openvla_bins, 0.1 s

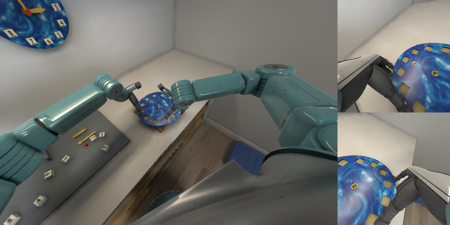R 41 -7 568, -34 54 77, 69 -41 59, 96, tips 16 -27 116, 16 97 125, -6 74 137. L -160 -32 592, 37 63 68, 40 56 -73, 96, tips 16 28 116, 19 -95 126, 2 -72 128. Base. Head -27 51. Camera 487, 0 -62 -78

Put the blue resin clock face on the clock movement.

129 128 127 128 128 128 255 128 128 128 128 128 128 128 128 128 126 127 127 128 128 128 255 128 128 128 128 128 128 128 127 128 128 128 128 128 128
